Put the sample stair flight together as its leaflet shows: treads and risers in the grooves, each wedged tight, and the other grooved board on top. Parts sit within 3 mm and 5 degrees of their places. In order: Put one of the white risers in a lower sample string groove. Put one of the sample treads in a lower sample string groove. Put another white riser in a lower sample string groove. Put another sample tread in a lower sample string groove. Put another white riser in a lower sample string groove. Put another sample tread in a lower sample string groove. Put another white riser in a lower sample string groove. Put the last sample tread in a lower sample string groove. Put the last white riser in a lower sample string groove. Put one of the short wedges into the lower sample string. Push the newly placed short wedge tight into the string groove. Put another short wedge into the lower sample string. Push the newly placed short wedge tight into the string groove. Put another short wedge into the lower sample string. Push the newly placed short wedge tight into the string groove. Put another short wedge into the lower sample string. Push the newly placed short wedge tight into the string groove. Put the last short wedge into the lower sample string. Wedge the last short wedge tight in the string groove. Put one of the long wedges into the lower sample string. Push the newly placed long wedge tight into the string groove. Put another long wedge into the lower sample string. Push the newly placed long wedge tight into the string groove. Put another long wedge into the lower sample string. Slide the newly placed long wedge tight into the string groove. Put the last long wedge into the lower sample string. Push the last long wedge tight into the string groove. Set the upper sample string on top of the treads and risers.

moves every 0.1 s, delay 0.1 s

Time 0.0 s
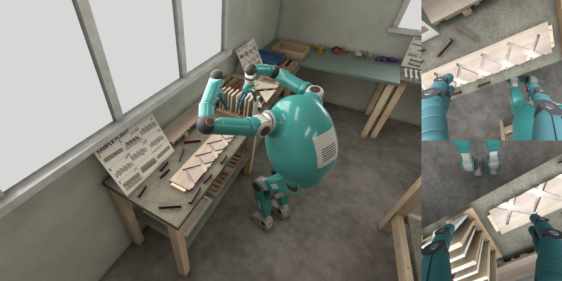C541 R559707592500600500418500443126t500425646i512574647m488574647e609675641 L508695547500600501583500556126t500575645i512426647m488426647e492668480

hold
R500497500 L500497500
R500491500e500495498 L500491500e501491499
R500483500501500501500e500488496 L501483499501500501500e502481497
R500476499e502480495 L501476499e505472495
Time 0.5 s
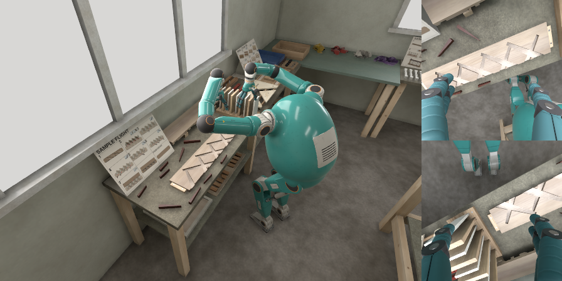C541 R559703592500600501418500443126t500425646i512574647m488574647e609672640 L508691547499600501583500556126t500575645i512426647m488426647e493663480

R501472499e502477494 L501473499e507467494
R501473500e503477494 L500474500e509465494
R500479500501500500500e504479495 L500478500501500500500e509468492
R500481500e505479494 L500480499e510466491
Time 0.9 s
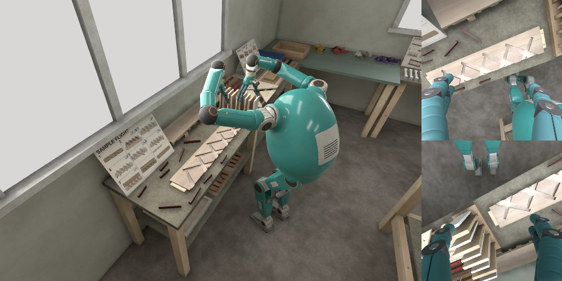C541 R559691592499600502418501443126t500425646i512574647m488574647e610662638 L508679547499600502583500556126t500575645i512426647m488426647e497648477

R500479499e507477494 L500479499e514458489
R500478499e508476493 L501478499e520450489
R501481500e508479493 L500480500e523448490
R500484501e509483492 L499484500e524449493
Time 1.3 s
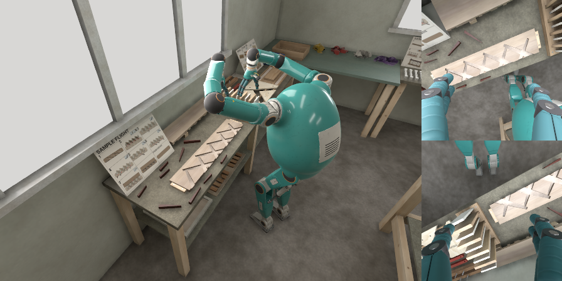C541 R559683592500600502418501443126t500425646i512574647m488574647e612653635 L508671546499600502583500556126t500575645i512426647m488426647e502633473

R499491501499500500500e510486491 L499491501499500500500e525448497
R499499501498500499500e507496494 L498499502e517464502
R499504502 L499503502499500499500e505488503
L499502501e498503501
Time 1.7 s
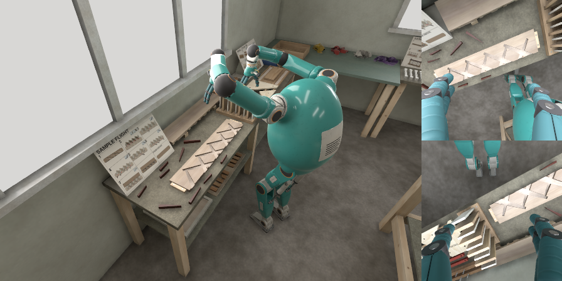C541 R559681593501600500418501443126t500425646i512574647m488574647e616649632 L508669547500600500583500556126t500575645i512426647m488426647e512611472

hold
hold
R501498499500496501500t500502500i500498500m500498500e503493501 L501499499t500497500i500503500m500503500
R501500501500491500500t500511500i500489500m500489500e506487503 L501501500t500489500i500511500m500511500
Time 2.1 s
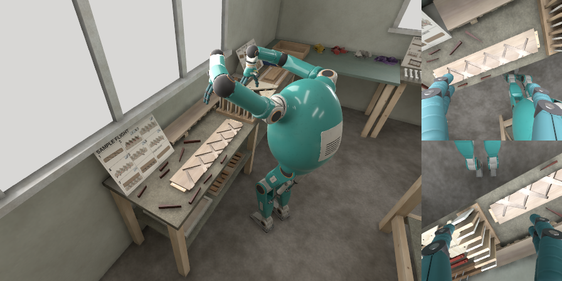C541 R559680592500600500419500441126t500425646i512573647m488573647e616648632 L508668547500600500583500556126t500575646i512427647m488427647e512612472

R501500502500486500500t500512500i500488500m500488500e507482503 L500501500t500488500i500512500m500512500
R500501500500483500500t500511499i500489499m500489499e507481502 Lt500489500i500511500m500511500
R499499499500482500500t500508499i500490499m500490499e506478500 Lt500492500i500511500m500511500
R499499498500481500500t500506500i500489500m500489500e505480499 Lt500494500i500511500m500511500
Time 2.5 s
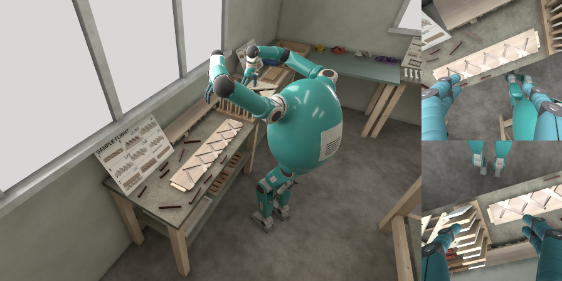C541 R559681593501600500436501423102t500439645i512559647m488559647e619639633 L508669547500600500583500556103t500561646i512441647m488441647e512612472

R499499497500481501500t500506500i500488500m500488500 Lt500495500i500511500m500511500
R499499496500481501500t500506500i500487500m500487500 Lt500494500i500511500m500511500
R498500496500482500500t500507500i500488500m500488500 Lt500493500i500511500m500511500
R498499496500482500500t500508500i500488500m500488500e498498497 Lt500492500i500511500m500511500
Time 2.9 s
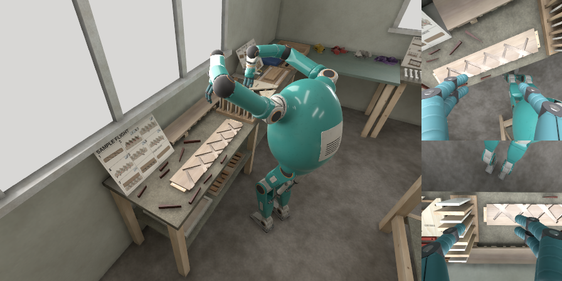C541 R559681592500600500457500410083t500446646i512546646m488546646e619638633 L508669547500600500583500556085t500555646i512453647m488453647e512613472

R500501498500482500500t500508500i500488500m500488500e502490498 Lt500492500i500511500m500511500
R502503501500481500500t500509500i500488500m500488500 Lt500491500i500512500m500512500
R505506505500481500500t500509500i500488500m500488500e506501505 Lt500491500i500512500m500512500
R507508509500482500500t500509500i500488500m500488500e508504508 Lt500491500i500512500m500512500
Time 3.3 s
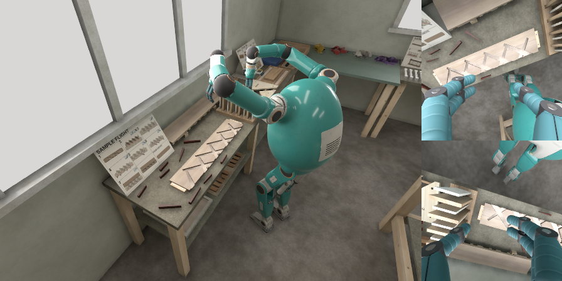C541 R559682592500600500489500401057t500457646i512531647m488531647e620636633 L508669547500600500583500556059t500544646i512467647m488467647e512612472

R510511513500482500500t500511500i500488500m500488500 Lt500490500i500513500m500513500
R512514516500482500500t500512500i500493500m500493500 Lt500489500i500506500m500506500
R513514519500482500500t500512500i500495500m500495500 Lt500488500i500506500m500506500
R515517521500483500500t500512500i500496500m500496500 Lt500487500i500504500m500504500
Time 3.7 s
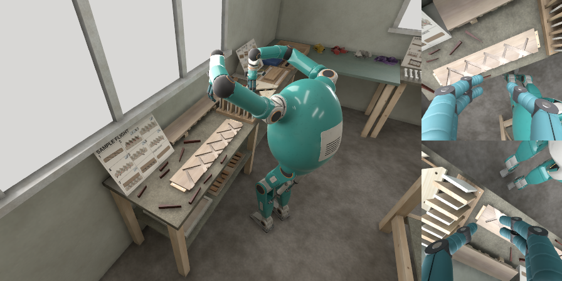C541 R564688598500600500517500401034t500470646i512520647m488520647e626641638 L508668547500600501583500556037t500531646i512478647m488478647e512613472

R516518522500485500500t500509500i500499500m500499500 Lt500497499i500503499m500503499
R516518522500486500500t500506498i500494498m500494498 Lt500490496i500510497m500510497
R515517523501487500500t500503500i500499500m500499500 Lt500497499i500502499m500502499
R516517523501487500500t500505498i500496499m500496499 L500500500t500488497i500507498m500507498
